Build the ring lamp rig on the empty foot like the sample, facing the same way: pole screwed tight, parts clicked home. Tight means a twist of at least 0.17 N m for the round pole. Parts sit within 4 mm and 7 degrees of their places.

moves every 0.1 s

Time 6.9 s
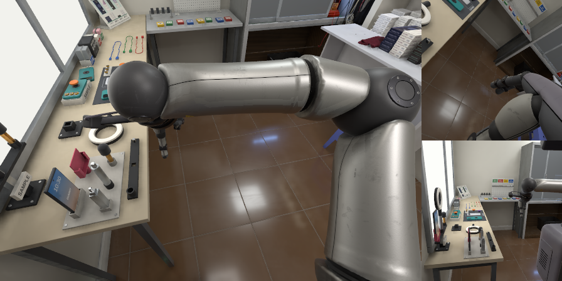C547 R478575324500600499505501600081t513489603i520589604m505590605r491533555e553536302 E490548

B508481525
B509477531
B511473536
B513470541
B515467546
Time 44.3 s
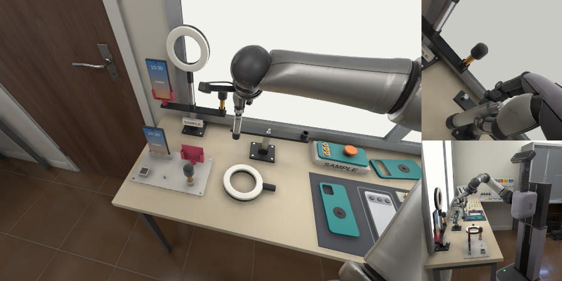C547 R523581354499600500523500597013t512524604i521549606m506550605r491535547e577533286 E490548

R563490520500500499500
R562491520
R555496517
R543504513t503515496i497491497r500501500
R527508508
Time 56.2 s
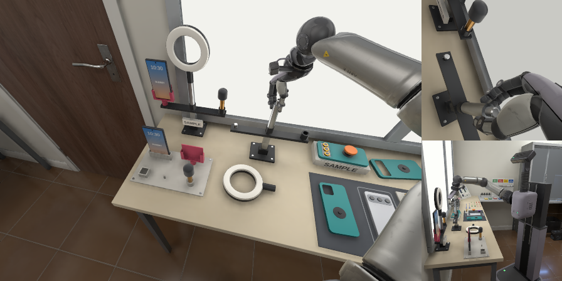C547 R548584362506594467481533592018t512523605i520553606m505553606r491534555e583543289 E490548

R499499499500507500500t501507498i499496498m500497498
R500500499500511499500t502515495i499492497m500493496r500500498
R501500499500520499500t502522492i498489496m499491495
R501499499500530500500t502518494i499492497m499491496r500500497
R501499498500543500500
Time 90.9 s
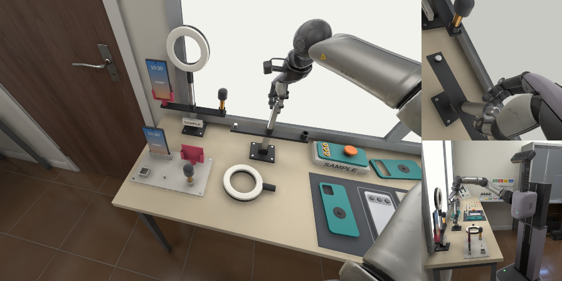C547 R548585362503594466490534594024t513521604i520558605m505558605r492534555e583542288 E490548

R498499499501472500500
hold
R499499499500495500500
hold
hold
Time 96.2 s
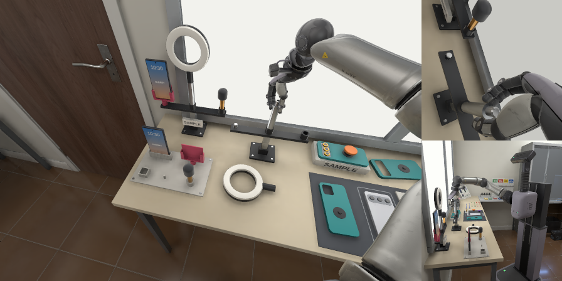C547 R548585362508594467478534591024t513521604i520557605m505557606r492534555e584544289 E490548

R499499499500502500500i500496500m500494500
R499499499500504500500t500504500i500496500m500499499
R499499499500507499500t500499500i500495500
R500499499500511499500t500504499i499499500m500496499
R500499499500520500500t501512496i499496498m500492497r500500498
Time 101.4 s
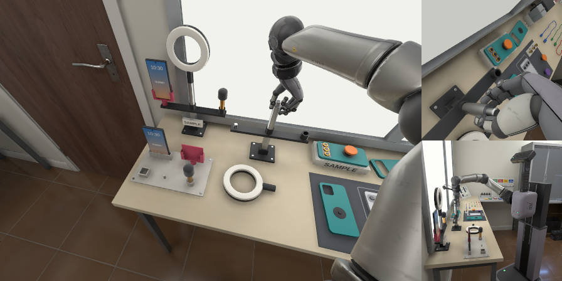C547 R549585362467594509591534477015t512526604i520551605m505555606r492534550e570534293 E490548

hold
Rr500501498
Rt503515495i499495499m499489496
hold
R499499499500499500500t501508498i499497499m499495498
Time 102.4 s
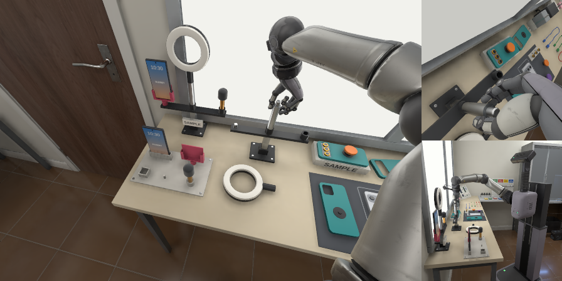C547 R549585362466594503594534492021t512523605i520555605m506557606r492534549e571534293 E490548

R498499502496440497500m499503500r500500504
R497499502495434495500r500499505
R496499502494432492500r500500504
R495499501494432488500r500500503
R494499500496432484500
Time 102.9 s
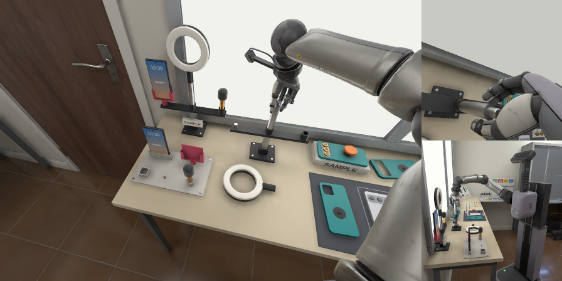C547 R548586362487595472566530569029t512519605i520559605m505560606r492534554e575536291 E490548

R494499499498433480500
R494499497502435475500i500501501
R494500495507437472500
R494501493514440469500
R495501492520443468500i499500500
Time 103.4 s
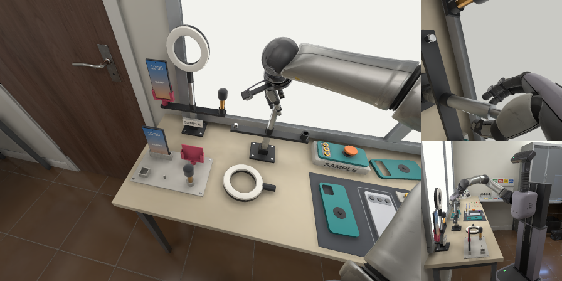C547 R548586362545589492489515598030t512518605i520560606m505560606r492534555e581536286 E490548

R495501492523450471500
R496501493523460476500
R496501494518473484500
R497501497511485491500
hold
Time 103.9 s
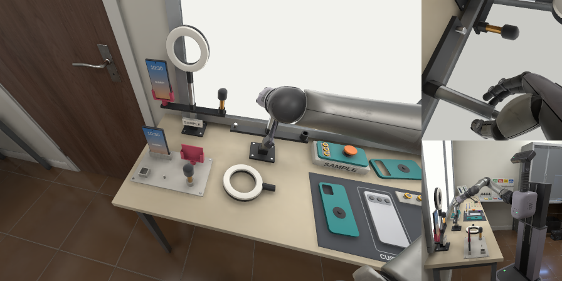C547 R547586362561566545441500581030t512518605i519560606m505560606r492534555e592542277 E490548

hold
hold
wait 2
R499499499t500505500i500494500m500495500
Rt500506500m500494500
Ri500493500m500494500
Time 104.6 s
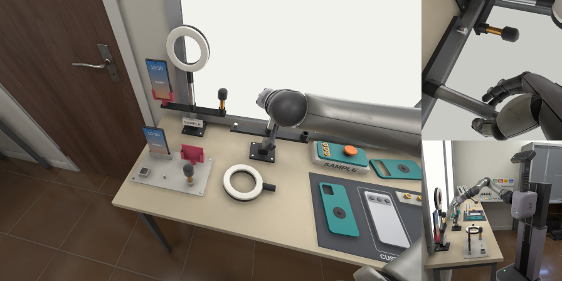C547 R548586361561565546440500580022t512522605i519556606m505557606r492534555e593543277 E490548

Rt500505500i500493500m500494500
Rt500504500i500493500m500494500
Rt500501500i500497499m500498499
Rt502519493i499489495m499491495r500500499
Rt505536481i497481491m499483490r500500498
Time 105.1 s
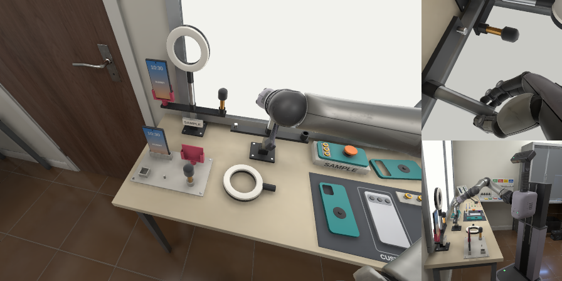C547 R548586361561565546440500580014t512525605i520552606m505552605r492534555e593543277 E490548

R500499499500501500500t507545470i495474487m499477486
R499499499500504500500r500500498
R498499500500508500500i494473487r500500498
R497499501500514500500i494473486m499477486r500500498
R497499501500518499500r500500498
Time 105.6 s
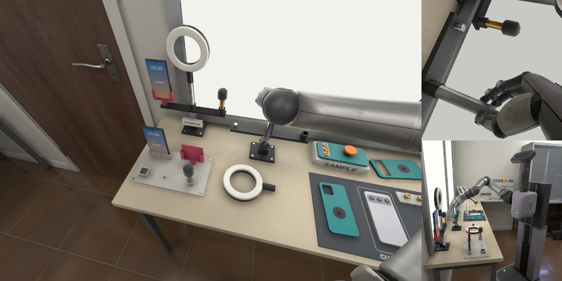C547 R548586362565565539449500586012t512527604i521552606m505551605r492534552e590540279 E490548

R497499502500521499500
R497499502500522499500t506538477i495476489m499480489r500500498
R498499502500523500500t505533483i496479491m499484492r500500498
R498499502500523500500t506535481m499483491r500500498
R498499502500523499500t506535481r500501498
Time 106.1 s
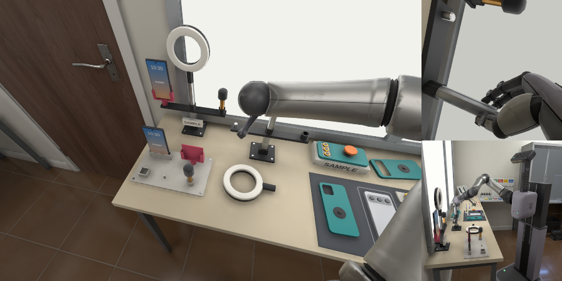C547 R548586362574565516479500598013t511527604i518552606m502551605r492534549e578534287 E490548

R499498502501523499500t507537479i498477490m502482490e472497519
R499498502501523499500t508540475i498475488m501480488
R499498502500523500500t509543470i497473486m500478486r500501499
R499499502500523500500
R499499502500522500500t508544470i495474487m499478487
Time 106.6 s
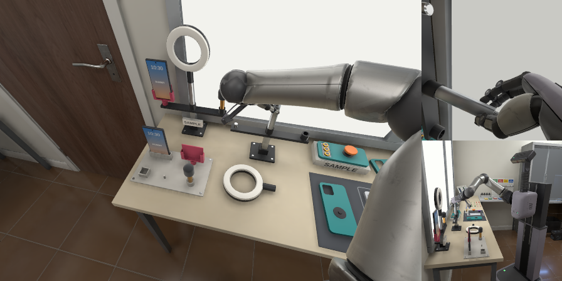C547 R548586362575565491513500599012t512526604i521551605m504551605r492536547e566533294 E490548

R499499502500522499500r499501500
R500498502500523499500
R500498501500523499500
R500499501500523500500
R500499501500523500500t510545469i495476488e471505511
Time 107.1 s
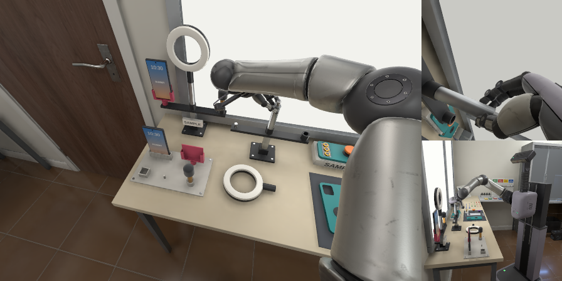C547 R548586363568565467544499590012t510525604i521549605m505550605r491536547e556535300 E490548

R500498501499522500500
R500498500499516500500e477502506
hold
hold
Rt512546468i495478488m498480488
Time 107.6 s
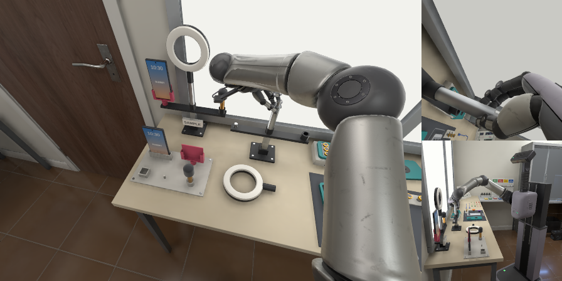C547 R548586363562565456558500581012t510525604i521548605m506550604r491536547e548536302 E490548

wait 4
R498498497
hold
Rt513546467i494478488m498480489
hold
hold
R498497497499501499500t507528488i497488495m500489495
Rt500499500i501500500m501500500e494498500
Rt500498500i500501500m501501500
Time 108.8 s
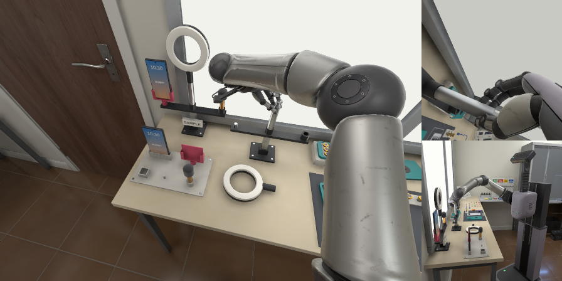C547 R548586362562565456558500581015t510524605i522550605m506552605r491536547e548536302 E490548

Rt500497500i500502500m500502500
Rt500497499i499503499m500502499
Rt501493500i500507500m500506500r500499502
Ri499510500m500509499r500498505
Rt502496500i498510500m500508500r501498506
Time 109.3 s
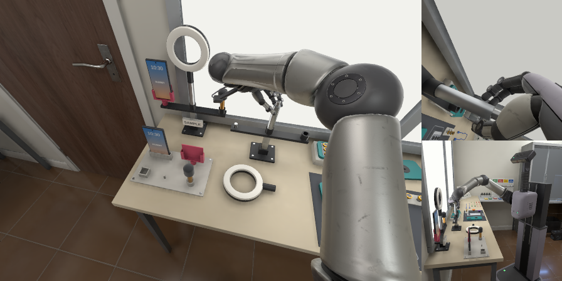C547 R548585362562564455559500581031t511517604i522560605m506560605r491535550e547535302 E490548

Rt501500500i498503500m500502500r501499505
Rt501501500r500499504
hold
hold
R499500499
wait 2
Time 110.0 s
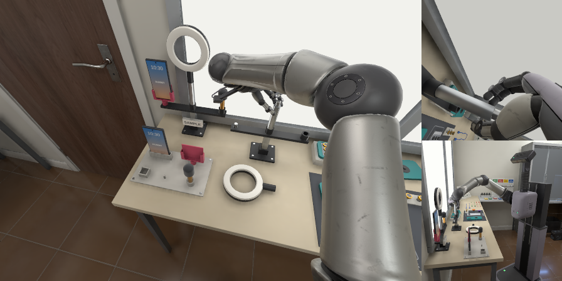C547 R548586362562564455559500581031t512518604i520561605m506561605r491533555e547536302 E490548

hold
R499499499500498500500i500501500
R499499499500494500500t501505499i500499500m499498500
R499498498500487500500t500501500m500499500
R499498497500479500500t501506499i500498500m500498500
R499498496500473500500t500498500i500500501m500501500
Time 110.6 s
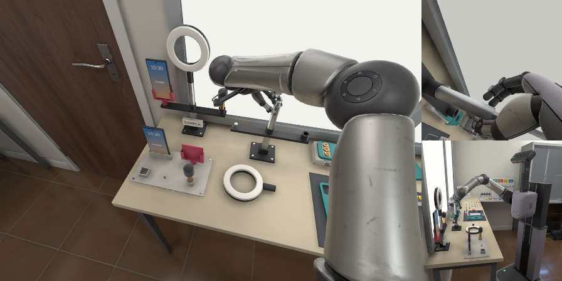C547 R548586362567564463548500588027t513520604i520560605m506559605r491533555e550533300 E490548

R499499496500471500500
R498499496500479500500
hold
R498499499500496500500
hold
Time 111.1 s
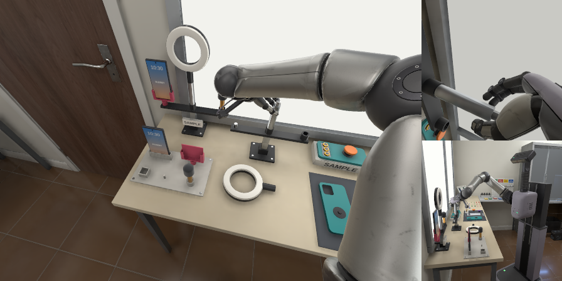C547 R548586362575564482523500597030t512519604i520560606m505561605r491533555e558529295 E490548

hold
hold
Rt500504500i500493499m500496500
hold
Ri500494500m500496501
Rt500503500i500496500m500496500
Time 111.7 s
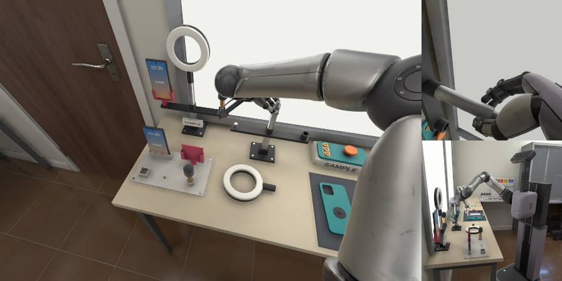C547 R548586362575564483522500597021t513522604i520554605m505557605r491533555e558529295 E490548

Ri500496500m500495500
Rt500503501i500495500m500494500
Rt500498500i499500500m500495500
Rm500497500
Rt502519494i498490496m499492496r500501499
Rt504536484i497480492m499484491r500500498
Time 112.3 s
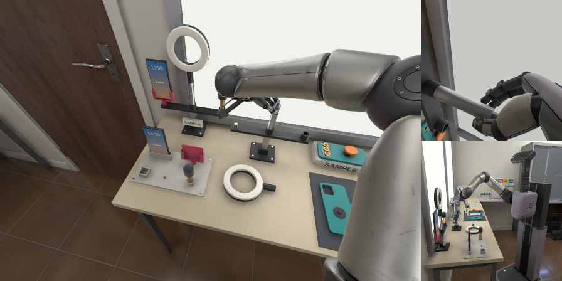C547 R548586362575564483522500597016t513523604i519552605m505551606r491534555e558529295 E490548

Rt507545472i496475487m499478485r500500497
Rm499478486
R499498499500502500500i498474487r500500498
R499499500500506500500r500500498
R499499500500510499500r500500498
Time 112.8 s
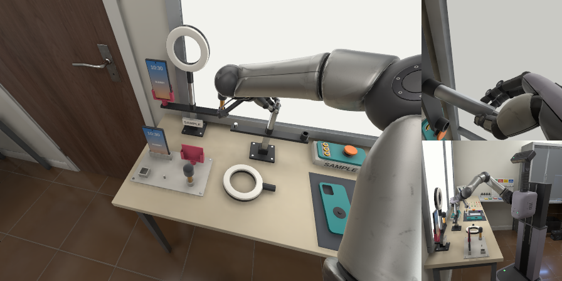C547 R548586362574564481525500597012t513526604i519551605m505550605r491534552e557529296 E490548

R499499501500514499500
R499499501500517499500r500501498
R500499501500519500500
R500498500500519500500
R500498500500519500500i497476488r500501498
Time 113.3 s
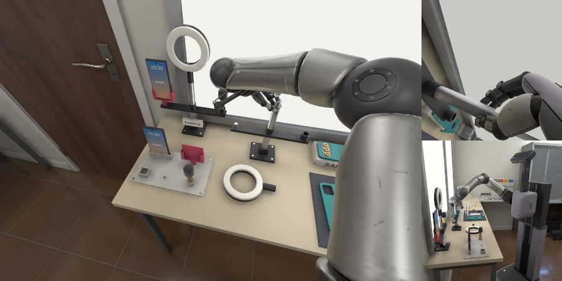C547 R548586363568564464547500588012t511525604i519549605m505550604r491535549e551533300 E490548

R500498500500516500500
hold
Rt511544470m499480488r500501499
R499498497
hold
hold
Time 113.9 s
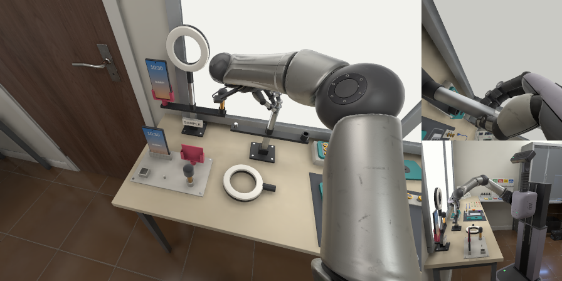C547 R548586363562565456558500581012t509524604i519548604m505549604r491536547e547535302 E490548

R499497497499502499500t509538479i498483492m499484492
Rt503514496i499494498m500494498
Rt500499500i501500500m501500500e494499500
R499496496t501498500i504501500m501502500
Rt500497500i501502500m500503500
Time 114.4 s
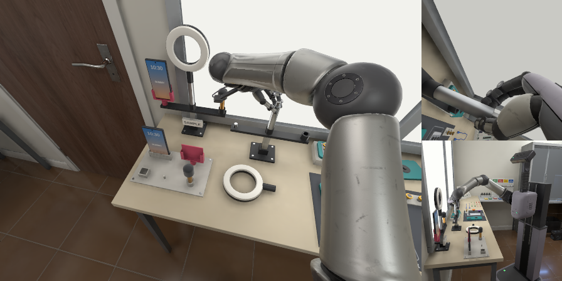C547 R548585362562564455559500581017t510522604i519552605m506552605r491536547e546535302 E490548

Rt500496499i500503499m500503499
Rt501493500i500509500m500509500r500499504
Rt502496500i501510500m500510500
Ri501507501m500506501r500499504
Rt502501500i501501500m500501500r500499504
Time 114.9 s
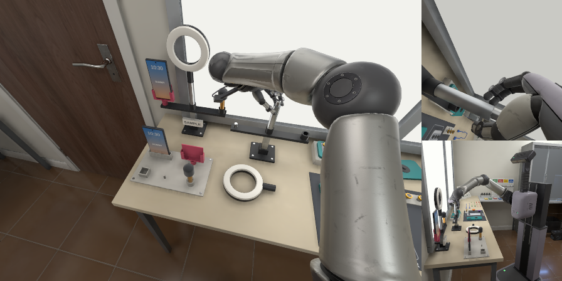C547 R548585362562564454559500580033t511517604i520562605m506562605r491535551e546535302 E490548

R499493499t501499500i500501500m500501500r500499504
R499481499i500501500m500501500r500499504
R495469498501499501500i500501500e493485491
R489462497502498503500e491481487
R477472494505496507500
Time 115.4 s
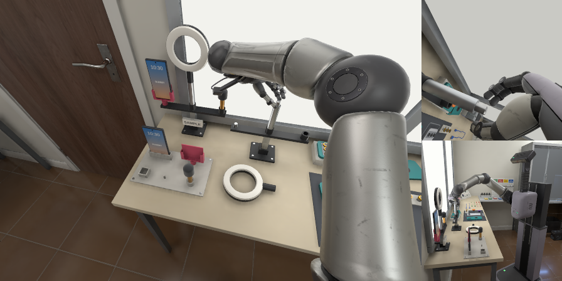C547 R547577362561565455559500581034t512516604i520563605m506563605r491534555e544531299 E490548

R463492491508493512500
R453513489510491516500
R447524488511490519500
R445529487511490520500
R445530487511490520500
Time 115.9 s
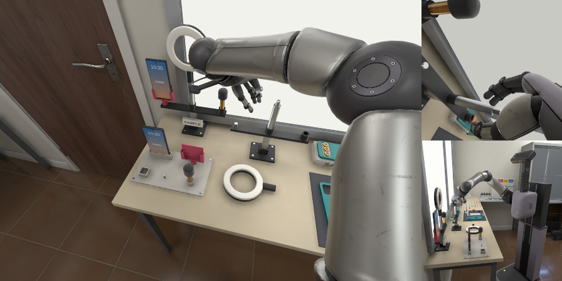C547 R528581359550582472548501588034t512516604i520563605m506563605r491534555e545526296 E490548

R445531487510490521500
R446531488510490521500
R446531488509490522500
R446531488508489522500
R447531488507489521500
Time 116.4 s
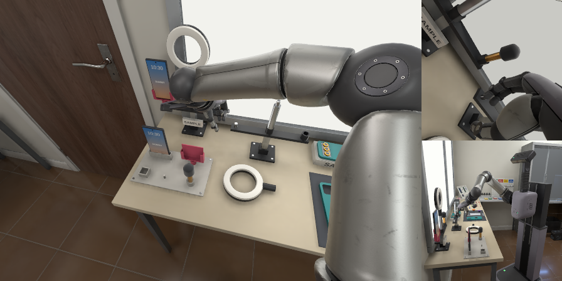C547 R504595355525597491534500594034t512516604i520563605m506563605r491534555e546528297 E490548

R449532488506490521500
R456532490505492518500
R468531492504494514500
R480524495502496509500
hold
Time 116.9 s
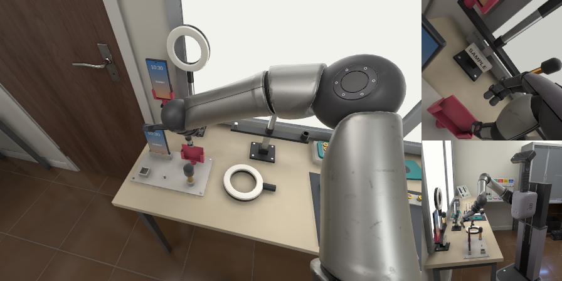C547 R487609351502600499523500597034t512516604i520563605m506563605r491534555e544532300 E490548

hold
R499501499
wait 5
R500499500
hold
hold
hold
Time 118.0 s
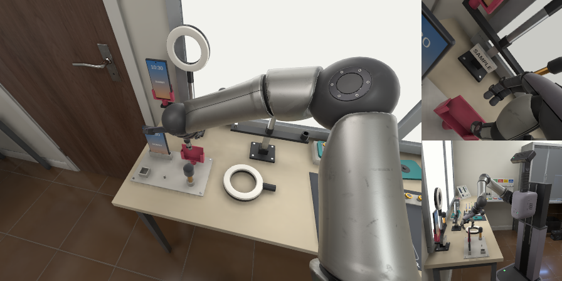C547 R486610351500600499522501597034t512516604i520563605m506563605r491534555e544533301 E490548

R500506499501500500500t501504500i500496500m500496500
R500513499i500495500
R500518499t501504500m500495500
R499517499t500504500i500495500m500495500
R499512499i500495500m500496500
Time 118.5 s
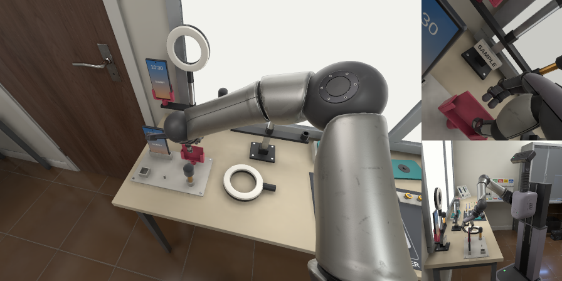C547 R486616351500600500522500597023t513521604i520557605m506557605r491534555e542535302 E490548

R499506499t500503500i500495500m500495500
Rt500503500i500495500m500495500
Rt500503500i500495500m500495500
Rt500503500i500495500m500495500
Rt500504500i500495500m500495500
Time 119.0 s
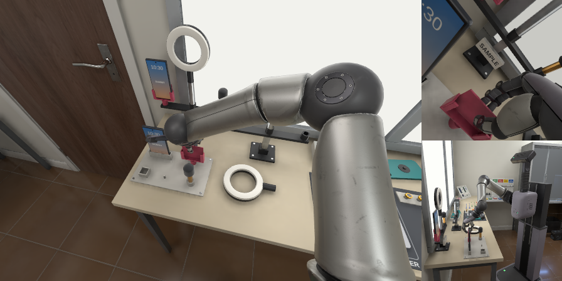C547 R486617351500600500522500597012t513525604i520549605m506549605r491534555e542535303 E490548

Rt500504500i500495500m500495500
Rt500504500i500495500m500495500
Rt500504500i500495500m500495500
Rt500504500m500496500
Rt500504500
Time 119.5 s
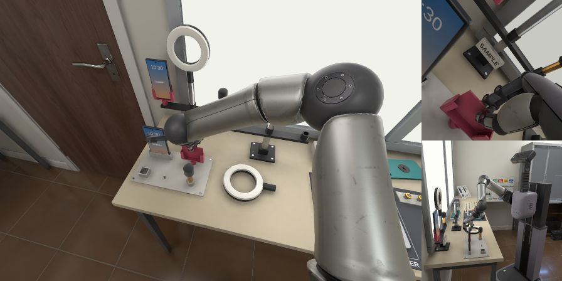C547 R486617351500600500522500597001t513530605i520543606m506543606r491534555e542535303 E490548

Rt500502499i499497499
Rt500507498i498495498m499497498r500500499
Rt501511495i498493497m499494496r500500497
Rt501513495
Rm500494497
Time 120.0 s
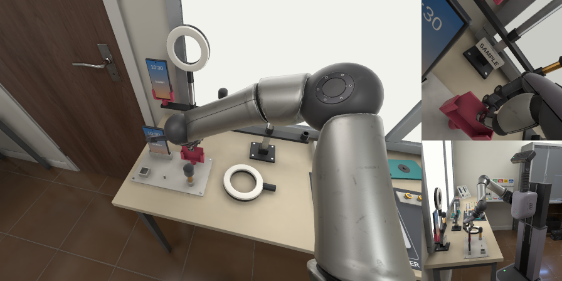C547 R486617351500600500522500597000t513531604i520542605m505542605r491534553e542535303 E490548

R500493499r500500498
R500482499r500500498
R505470502r500500498
R514462506m498494497r500500498
R526459512
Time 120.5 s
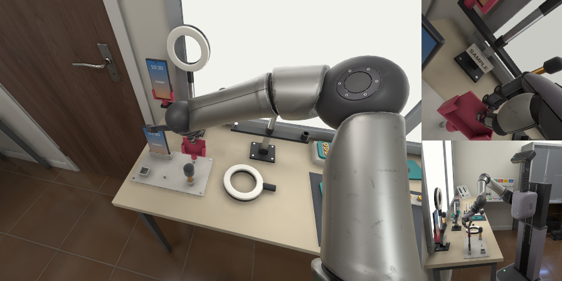C547 R489607353500600500522500597000t513531604i520542605m506542605r491534550e545532300 E490548

R538459518r500501498
R546460523
R550461525
R552462526t502512496r500501498
R552463525
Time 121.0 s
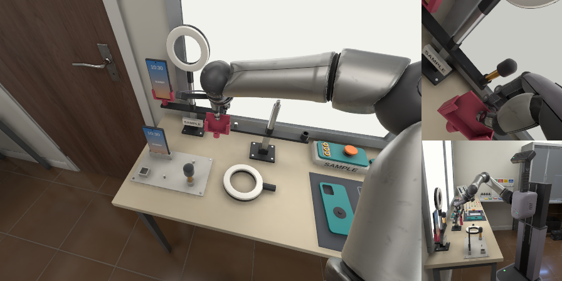C547 R509591363500600500522500597000t513531604i520542605m505542605r491535548e561530295 E490548

R547470523
R539483519
R526494513
R514499506
R505500502501500499500
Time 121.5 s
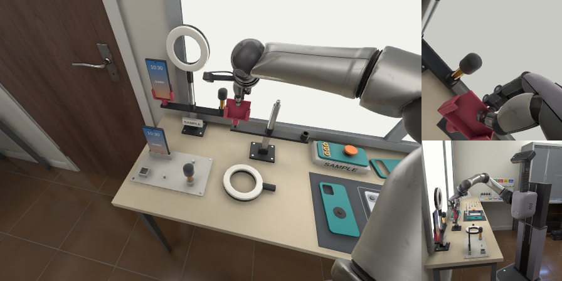C547 R522585369500600500522500597000t513531604i520542605m505542605r491536547e569532292 E490548

hold
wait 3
R498499499
hold
R498499498
hold
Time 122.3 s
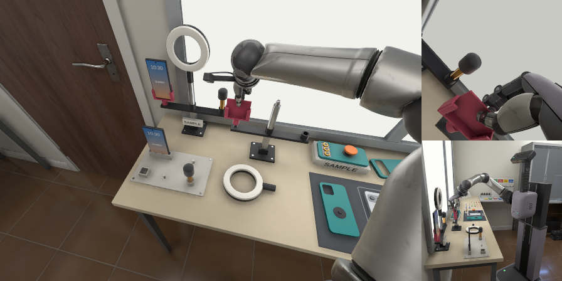C547 R522585370500600501522499597000t513531604i520542605m505542605r491536547e569532292 E490548

hold
R499499499
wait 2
R499501502503501499500
R500503503505503498500
R499503503505503498500
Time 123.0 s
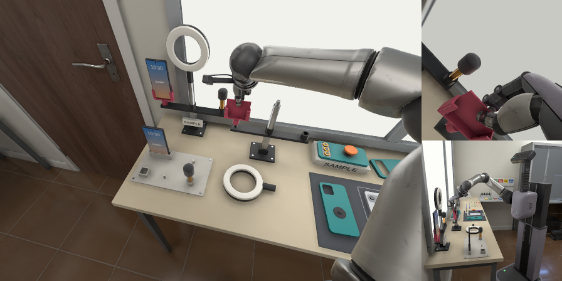C547 R522586370502600504524496597000t513531604i520542605m505542605r491536547e569531292 E490548

hold
R499499500
hold
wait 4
R500500498
R500501498
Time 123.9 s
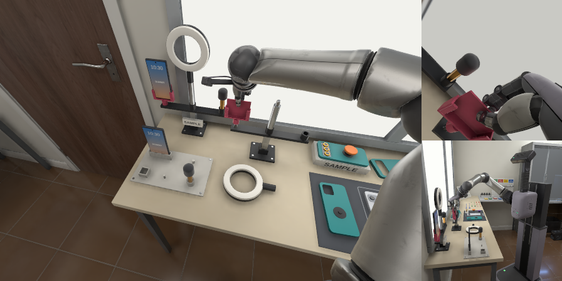C547 R522586371502600506525494597000t513531604i520542605m505542605r491536547e568531292 E490548

R499503499
R499504499
R499505499500500499500
R499505499
R499505499
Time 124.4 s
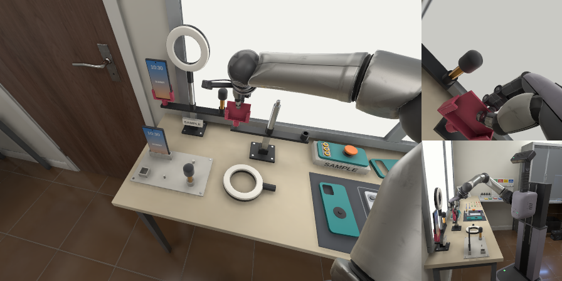C547 R522588371503600506525494597000t513531604i520542605m505542605r491536547e568531292 E490548

R499506499
R499506499
R499506499
R499505499
R499504499
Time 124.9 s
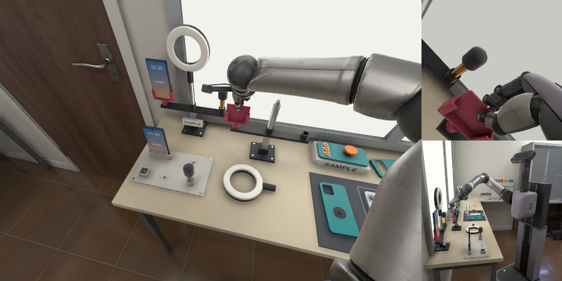C547 R522591371503600506525494597000t513531604i520542605m505542605r491536547e568532293 E490548

R499505499t500512496r500501500
R499499500
hold
hold
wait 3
Rt502516494i498492497m500492495
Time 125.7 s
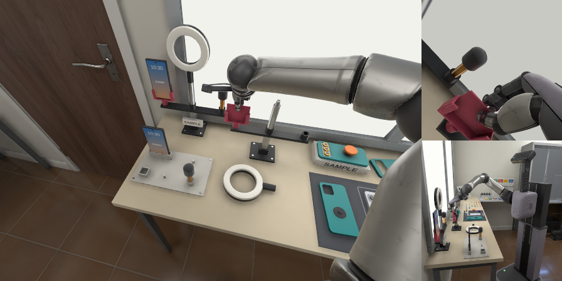C547 R522591371503600506525494597000t512531604i520542605m505542605r491536547e568532293 E490548

Rt504528486i496486494m499486491r500499501
Rt506538475i493480489m497481486
Rt506538475m496481487
Rt506538475i494480488m497480486
Rr500501499
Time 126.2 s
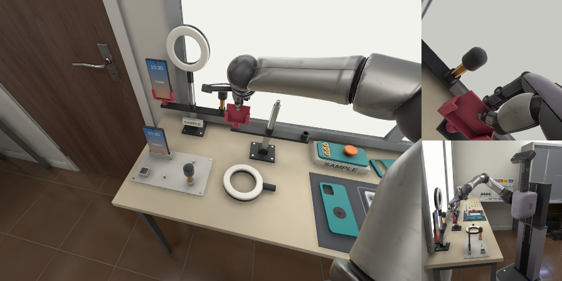C547 R522591371503600506525494597000t512532603i520541605m506542605r491536548e568532293 E490548

hold
hold
R499500499501501500500t507539474
R499500498502502500500t507540472i493480488m497480485
R499504498
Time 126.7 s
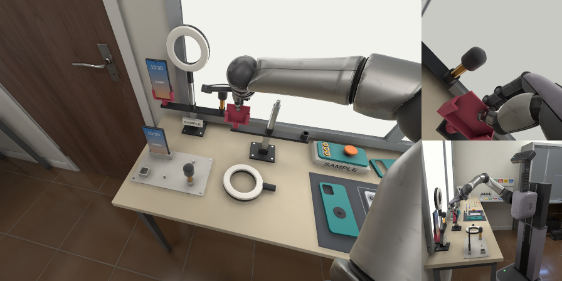C547 R522591371503600507526492596000t512532603i520541605m505542605r491537547e568532293 E490548

R499508499501501499500
R499512499
R500516500
R500518500
R500519500t508539473i493478487m497479486
